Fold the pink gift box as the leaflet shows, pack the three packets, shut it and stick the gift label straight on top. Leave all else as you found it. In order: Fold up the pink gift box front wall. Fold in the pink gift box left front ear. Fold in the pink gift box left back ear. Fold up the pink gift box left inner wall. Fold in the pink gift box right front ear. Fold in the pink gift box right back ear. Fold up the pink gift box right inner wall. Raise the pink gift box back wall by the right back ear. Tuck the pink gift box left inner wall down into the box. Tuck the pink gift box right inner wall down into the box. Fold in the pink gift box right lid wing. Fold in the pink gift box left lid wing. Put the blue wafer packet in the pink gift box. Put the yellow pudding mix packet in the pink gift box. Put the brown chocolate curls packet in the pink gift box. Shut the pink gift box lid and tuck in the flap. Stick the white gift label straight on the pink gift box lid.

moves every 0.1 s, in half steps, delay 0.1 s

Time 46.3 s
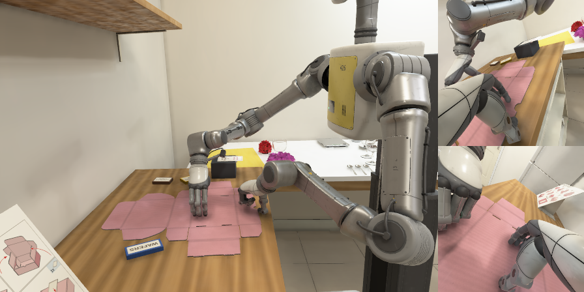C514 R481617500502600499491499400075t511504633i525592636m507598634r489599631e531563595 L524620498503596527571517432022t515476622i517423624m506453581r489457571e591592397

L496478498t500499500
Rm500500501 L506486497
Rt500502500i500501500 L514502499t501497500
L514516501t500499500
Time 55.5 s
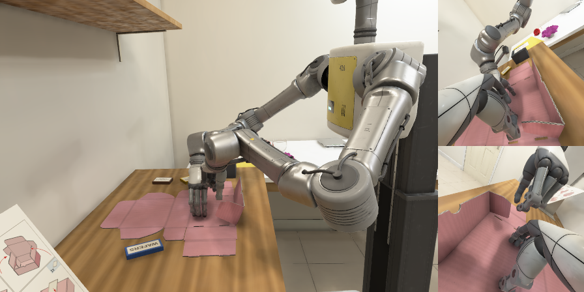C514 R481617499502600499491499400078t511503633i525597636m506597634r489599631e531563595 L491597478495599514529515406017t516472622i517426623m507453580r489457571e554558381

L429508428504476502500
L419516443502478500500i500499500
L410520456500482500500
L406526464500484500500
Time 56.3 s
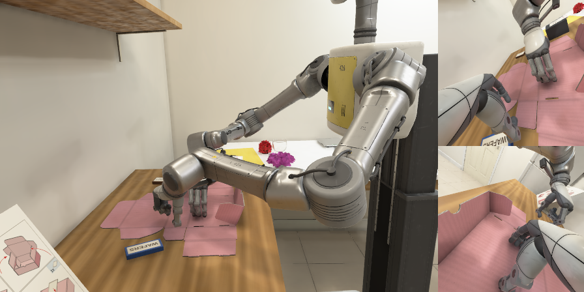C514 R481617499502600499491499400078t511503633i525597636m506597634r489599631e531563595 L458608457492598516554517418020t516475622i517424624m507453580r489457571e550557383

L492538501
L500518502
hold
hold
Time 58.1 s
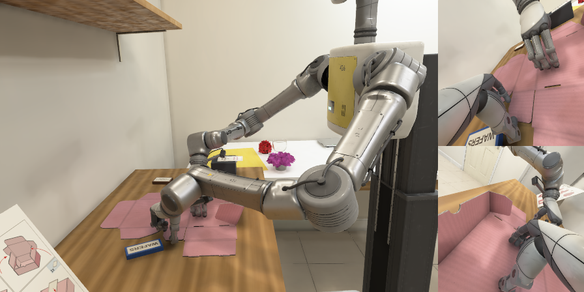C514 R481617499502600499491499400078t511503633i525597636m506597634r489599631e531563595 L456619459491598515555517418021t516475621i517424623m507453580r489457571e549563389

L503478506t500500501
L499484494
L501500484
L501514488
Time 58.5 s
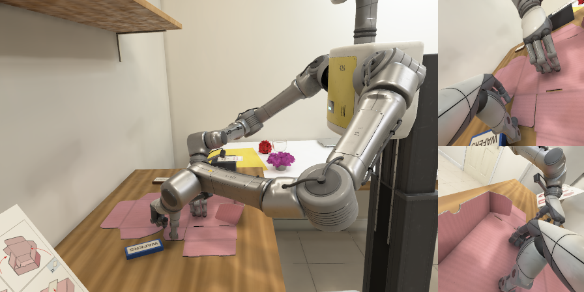C514 R481617499502600499491499400078t511503633i525597636m506597634r489599631e531563595 L456617459491598515555517418021t515475622i517424624m507453580r489457571e549562389

L502520496
L501514506
L499504510
L501500512
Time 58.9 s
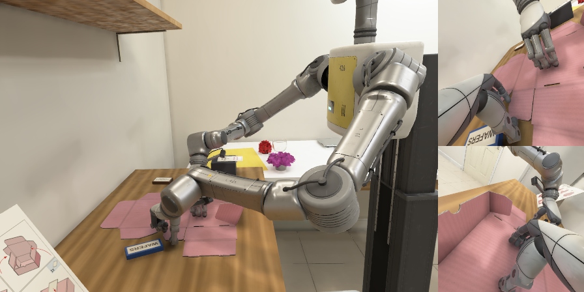C514 R481617499502600499491499400078t511503633i525597636m506597634r489599631e531563595 L456620458491598515555517419022t515476622i517424624m507453580r489457571e550563389

L501498512
L501488510t501497499
L503478510
L501466512t501494499
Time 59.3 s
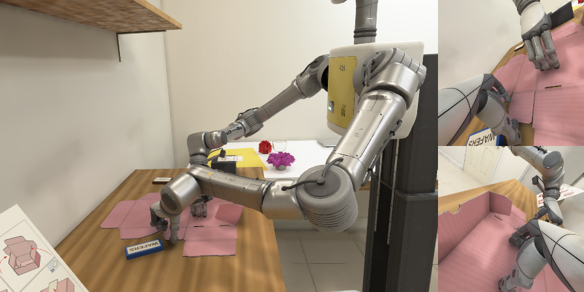C514 R481617499502600499491499400078t511503633i525597636m506597634r489599631e531563595 L456618459491599515555517418025t515479623i517424624m507453580r489457571e549563389

L502460518t501493499
L502458526t502492499
L503460534t502491498
L502466546t502490498
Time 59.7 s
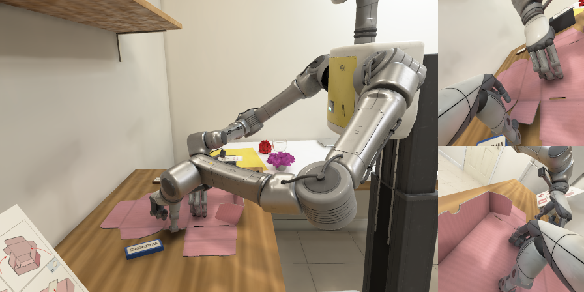C514 R481617499502600499491499400078t511502633i525597636m506596634r489599631e531563595 L456610461491599514555517418026t515480623i517424623m507453580r489457571e548561388

L503476554t502489498
L504494564502504500500t502488499
L504514572502508500500t501494501i500502500
L507532574502514498500
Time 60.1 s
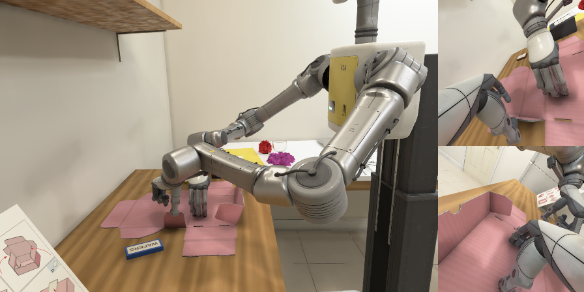C514 R481617499502600499491499400078t511502633i525597636m505596634r489599631e531563595 L456603471491599515553517417021t516475619i517424624m507453580r489457571e544559391

L504548566502520498500t499502503i500503499
L501544558502524502500t500494500i502511496m500500498r500500498
L508534545502524502500t500489498i502513496m500500496r500500497
L509536533500520502500t500493499i501507498r500500497
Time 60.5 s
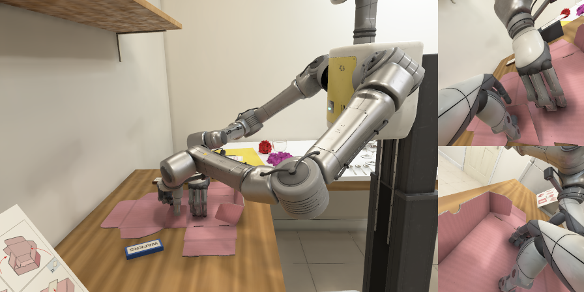C514 R481617499502600499491499400078t511503633i525597636m506597634r489599631e531563595 L457612485494599516541517410013t516471621i518431621m507453579r489457570e539562400

L504532524500516500500t500494499i500504500m500500497r500500497
L501520512500508500500t499504503i499493504m500500502r500500503
Lt499505503
L502502500t499507503
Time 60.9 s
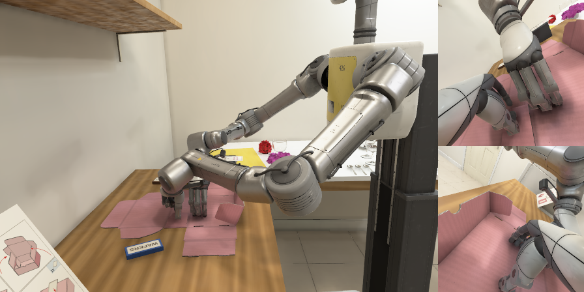C514 R481617499502600499491499400078t511503633i525597636m506597634r489599631e531563595 L458617489496599516532517407007t517466621i518433623m507453577r489457569e537563406

Lt499505501i499499500m500500502
hold
hold
L500500498
hold
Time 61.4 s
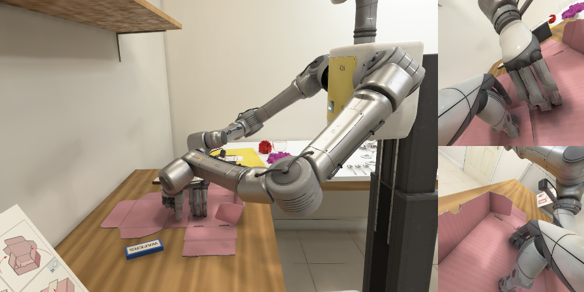C514 R481617499502600499491499400078t511503633i525597636m506597634r489599631e531563595 L458617489495599516532517407014t516471623i518430624m507453580r489457572e537563406

L500502498t500500499
Lt500499500
L500500500t500499500
Lt500499500
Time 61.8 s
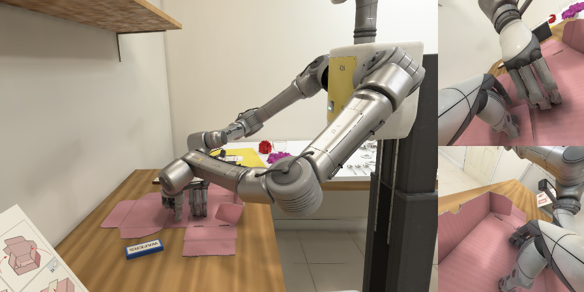C514 R481617499502600499491499400078t511503633i525597636m506597634r489599631e531563595 L458617488495599516532517407013t516471622i518430624m507453580r489457572e537563405

L499478494500496500500t500501500i500498500
L496440482500488500500
L497414470500488502500t500503500i500497500
L503410462500494502500i500497500
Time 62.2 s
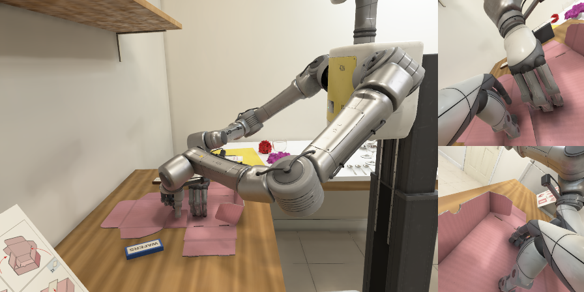C514 R481617499502600499491499400078t511503633i525597636m506597634r489599631e531563595 L458612486495599516536517408014t516471623i518428624m507453580r489457572e537561403

L513432449500494502500t500502500
L528466427500484500500
L538492412500476498500t500502500i500498500
L542500408502474498500
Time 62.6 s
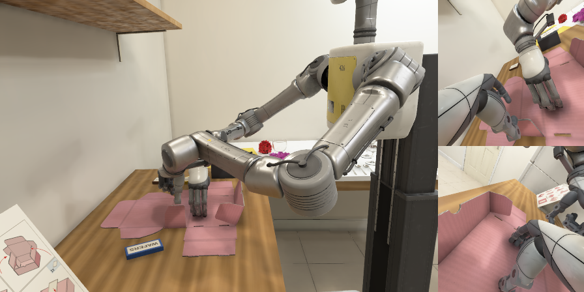C514 R481617499502600499491499400078t511503633i525597636m506597634r489599631e531563595 L461598475492598515543517411018t516473622i518425624m507453580r489457572e542556390

L542506410502476498500
L540514410500476498500i499500500
L540526414500480498500i499499500
L541540420500486498500
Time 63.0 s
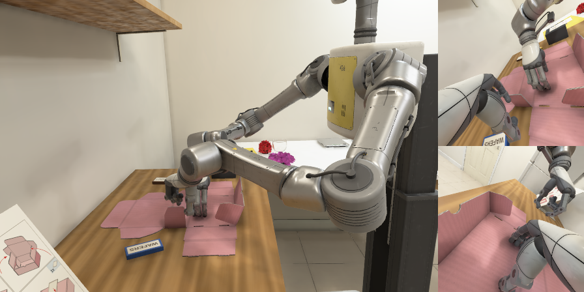C514 R481617499502600499491499400078t511503633i525597636m506597634r489599631e531563595 L469599455490598514559518421020t515475622i518424624m507453580r489457572e559557376

L540552428500492498500
L538564436500496500500
L530558449
L519538468
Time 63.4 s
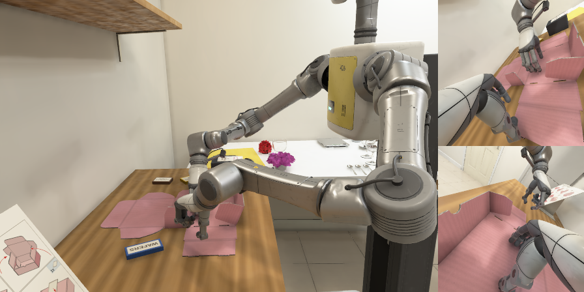C514 R481617499502600499491499400078t511503633i525597636m506597634r489599631e531563595 L478609439489598514565518426021t515475622i517423624m507453580r489457572e573557368

L509518485
hold
hold
hold
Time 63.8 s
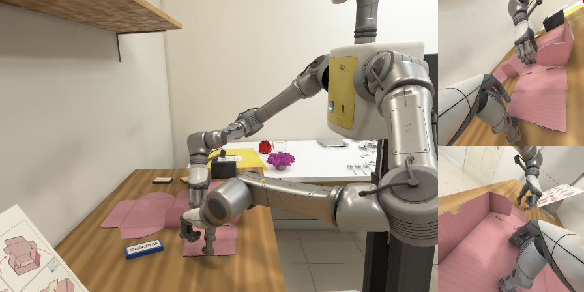C514 R481617499502600499491499400078t511503633i525597636m506597634r489599631e531563595 L481615435489598514565518426021t515475622i517423624m507453580r489457572e577557367

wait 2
L500498504
hold
L498498504
hold
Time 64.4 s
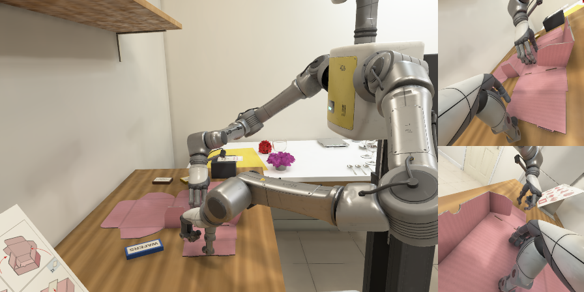C514 R481617499502600499491499400078t511503633i525597636m506597634r489599631e531563595 L481614435489598514565518426021t515475622i517423624m507453580r489457572e577557367

hold
L501520506
L499538510
L499530512
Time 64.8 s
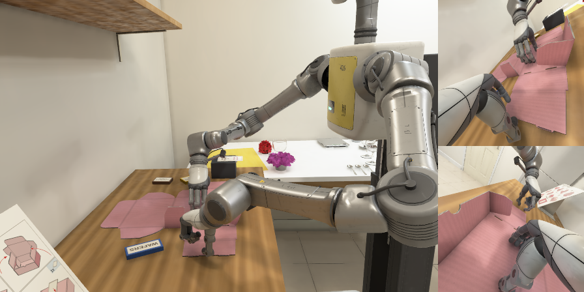C514 R481617499502600499491499400078t511503633i525597636m506597634r489599631e531563595 L481617436489598514565518426021t515475622i517423624m507453580r489457572e577558367

L499510510
L501500512
L501498514
L503486512
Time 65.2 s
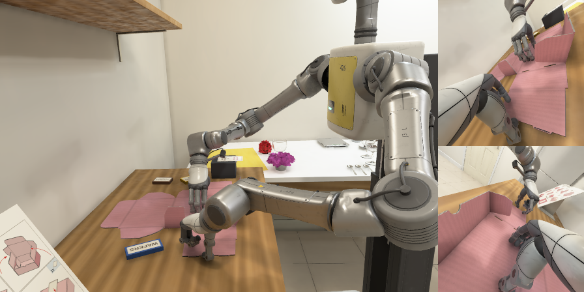C514 R481617499502600499491499400078t511502633i525597636m506596634r489599631e531563595 L480619437489598514564518426024t515478623i517423624m507453580r489457572e576561369

L503476508
L502484500500500500500t501495499
L501500490
L499514490t501495499
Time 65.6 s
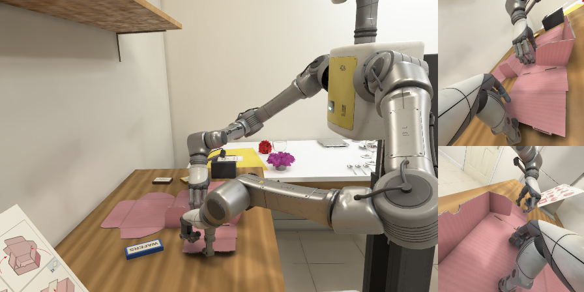C514 R481617499502600499491499400078t511502633i525597636m506596634r489599631e531563595 L480617437489598514564517425023t515477623i517423624m507453580r489457572e576559369

L500520496t500498499
L500514504t500501500
L501502510
L501498512
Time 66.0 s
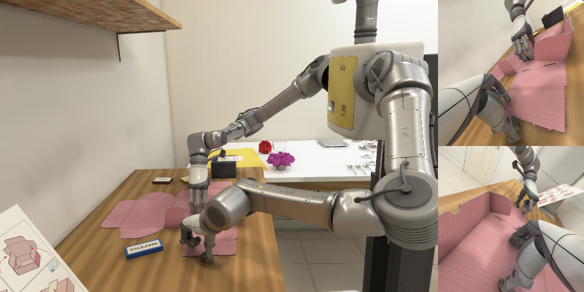C514 R481617499502600499491499400078t511502633i525597636m506596634r489599631e531563595 L480620436489598514564518426021t516475622i517423624m507453580r489457572e576560369

L501496514
L503486510
L503474508
L501458510t501495500
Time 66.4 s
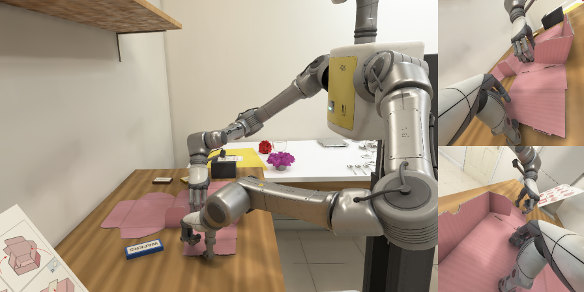C514 R481617499502600499491499400078t511502633i525597636m506596634r489599631e531563595 L480618437489598514564517425025t515479623i517423624m507453580r489457572e576560369

L502446518t501494499
L502438526t501493499
L501434538t501492499
L501440554t501492499
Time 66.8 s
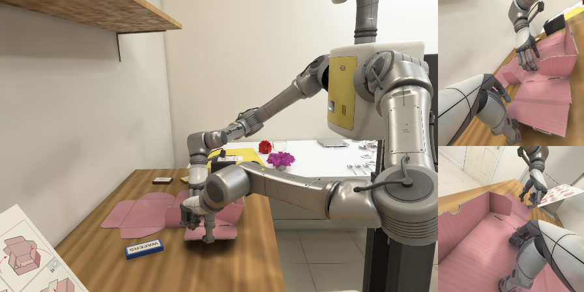C514 R481617499502600499491499400078t511502633i525597636m506596634r489599631e531563595 L481608440489598514564517425025t515479623i517423624m507453580r489457572e575557367

L502450570t501492499
L503456576t500500499
L501458580t500501500i500502500
L503462582t500499500i500502499
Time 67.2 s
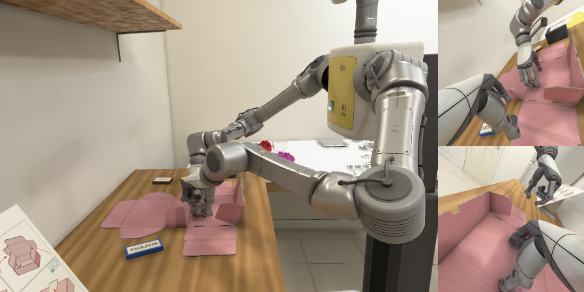C514 R481617499502600499491499400078t511503633i525597636m506597634r489599631e531563595 L481596455489598514564517426018t516472622i517423624m507453580r489457572e569558371

L506464584t500494499i501506498m500500499r500500498
L507476580t500498500i500503500m500500501r500500499
L506486572t500498501i500504501r499500500
L504494550t500496500i500503500m500499500r500499500
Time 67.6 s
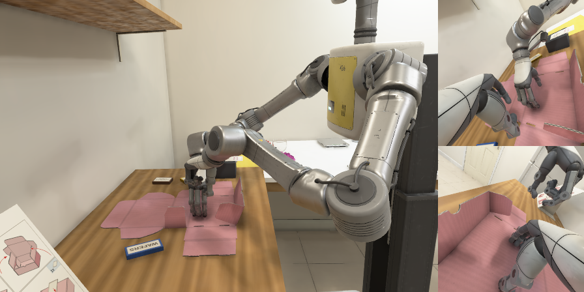C514 R481617499502600499491499400078t511502633i525597636m506597634r489599631e531563595 L482590472489598514564517426013t516469621i518427623m507453580r489457570e560563380

L503498528t501489497i502510496m500500497r500499497
L501498512t500499500i500501500m499500500r500500501
Lt499504501m500500501
Lr500501502
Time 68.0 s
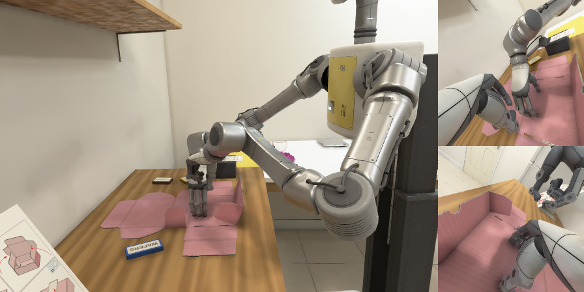C514 R481617499502600499491499400078t511503633i525597636m506597634r489599631e531563595 L482590477489598514564517426005t517464621i519433622m507453579r489456570e557565385

hold
Lt500501500
hold
L500500500
L500502498
hold
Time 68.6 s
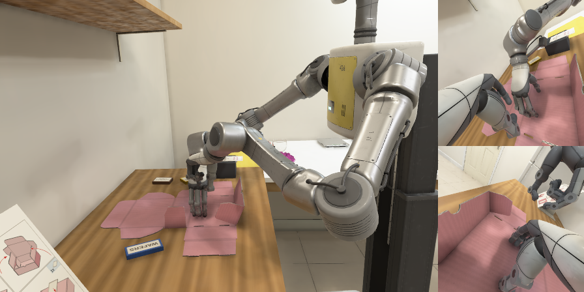C514 R481617499502600499491499400078t511503633i525597636m506597634r489599631e531563595 L482590477489598514564518426012t516469622i518430624m507453580r489457571e557566385

hold
hold
R504474504 L496496458t499503500i499496500
R507430505t500502501i500501500m500502501 L492492414500502500500t500502500i500498500
R509396509498504500500t500499500i500502500r500501500 L493478396498506500500t499505500i499495500
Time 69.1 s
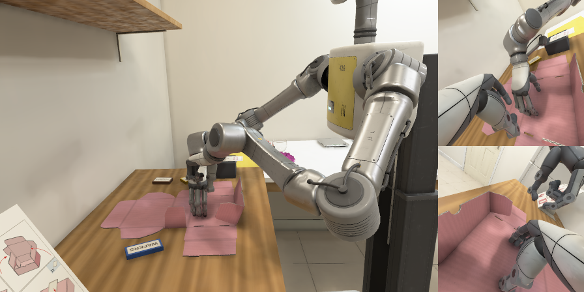C514 R481617500503600499491499400078t511503633i525597636m506597635r489599631e531563596 L482590476489598514564518425012t516469622i518430624m507453580r489457571e558564382

R520396520498512500500 L496468408496510498500t500502500i500499500
R530420540498524502500t500498500m500501500 L491466447494520497500t499504500i499496500
R537450559498532502500m500501500r500501500 L487472485490528495500i500498500
R540470569496536502500 L488480505492524497500
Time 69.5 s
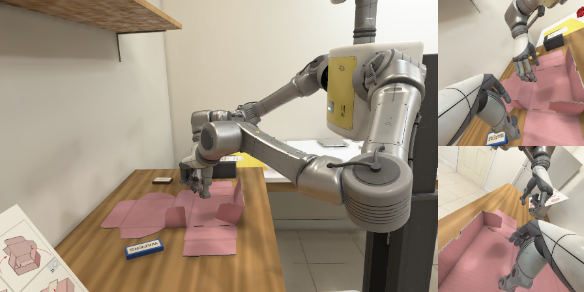C514 R484596504501600498482498402080t511503634i525599636m506598635r489600631e531556605 L480585455491599512558515420018t516473622i517425624m507453580r489457571e562550370

R540478569496538502500 L494488505496514498500
R544482564498538502500 L500494502498506498500
R546482562498536502500 L504496500
R546482562498536502500
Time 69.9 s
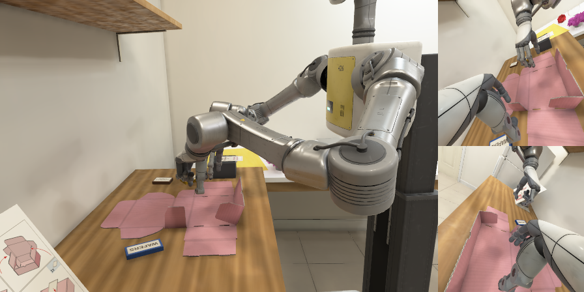C514 R491591516499600495459495409081t511502634i525599636m506599635r489600631e544559619 L478582456494599509548511413021t515475622i517423624m507453580r489457571e557545371

R542484561500536502500
R528490546500526500500
R516494527500514500500
R507498511500506500500
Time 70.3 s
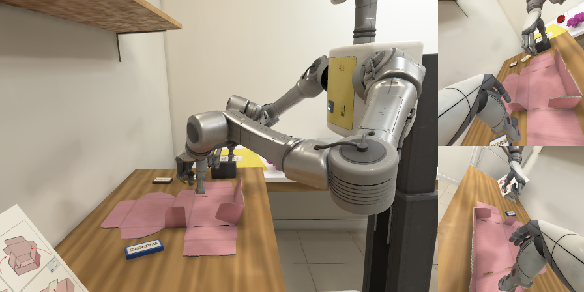C514 R500587529495600494436493423081t511502634i525599636m506599635r489600631e556562628 L478582456495599509548510413021t515475622i517423624m507453580r489457571e557544371

hold
hold
hold
hold
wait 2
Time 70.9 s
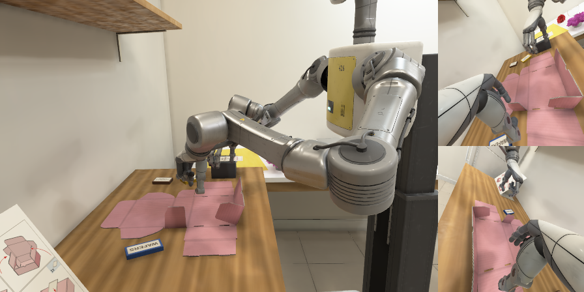C514 R501587531495600495434493425081t511502634i525599636m506599635r489600631e557562629 L478582456495599509548510413021t515475622i517423624m507453580r489457571e556545371

L504498500
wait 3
Lt500501501i500496501m500500501
Lt497513508i500480503m499495512r500499506
Lt494532510i502458499m498469536r498488531
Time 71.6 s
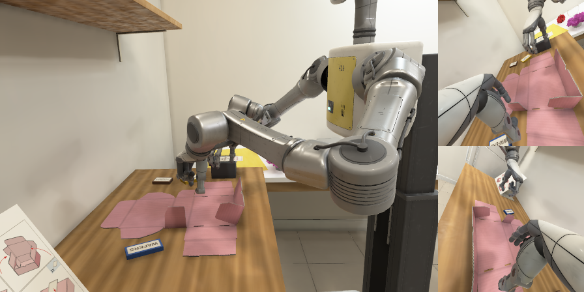C514 R501587531495600495434493425081t511502634i525599636m506599635r489600631e557562629 L478582456495599509548510413021t515475622i517423624m507453580r489457571e557544371

Lt492549501i505445489m498433538r497448549
Lt493552484i507459488m500414519r497415536
Li506474488m502433498r499420510
Lt498517488r503451491
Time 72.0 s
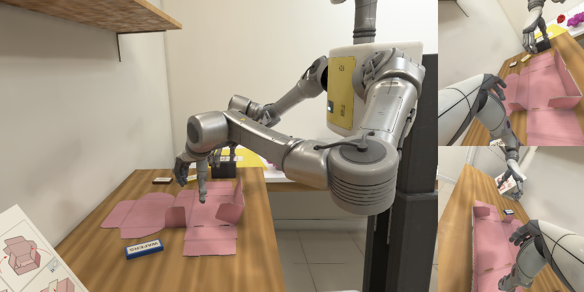C514 R501587531495600495434493425081t511502634i525599636m506599635r489600631e557562629 L478582456495599509548510413104t507522627i521368618m505393623r486412622e557544371

Lm501489494r503482492
Lr502488493
hold
Ri500502500m500498500
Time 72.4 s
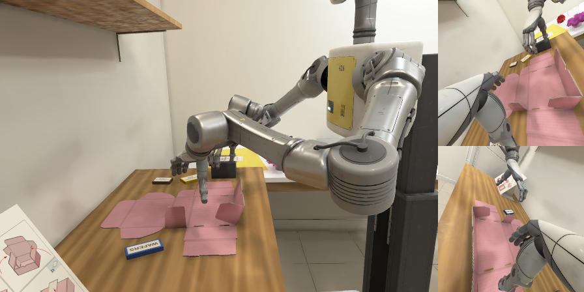C514 R501587531495600495434493425081t511502634i525599636m506599635r489600631e557562629 L478582456495599509548510413104t506531623i525358612m507358613r488363613e557544371

Rt499496500i497505500m499483495r499488499 Lt500501498r500499499
Rt499492500i494510500m499461478r499464488
Rt498489499i493510499m500453454r500447462
Ri495507498m501467452r501457447
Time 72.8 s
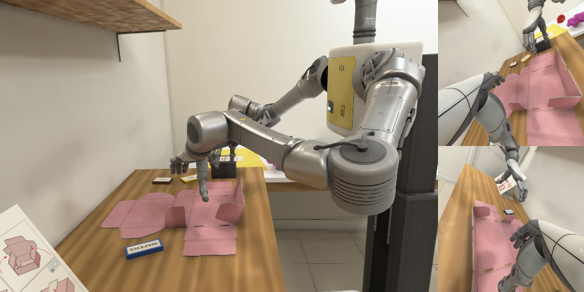C514 R501587531495600495434493425080t510500634i523603636m506589633r488593631e557562629 L478582456495599509548510413104t506539615i525358612m507358612r488357608e557544371

Rt499495499i497503499r502479457
hold
Rm500499497r501499493
Rm500500499r500501495
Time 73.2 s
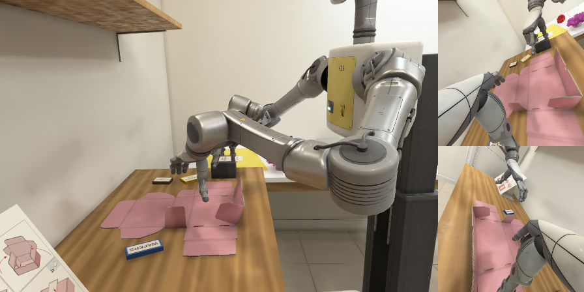C514 R501587531495600495434493425073t509490633i517610635m506547581r489543576e557562629 L478582456495599509548510413104t506539615i525358612m507358612r488357608e557544371

Lt500499501i499502502m500503502
Lt501493506i497509510m499524509r499513507
Lt502484513i494520518m498567503r498558511
Lt502476516i493526519m499585480r499591485
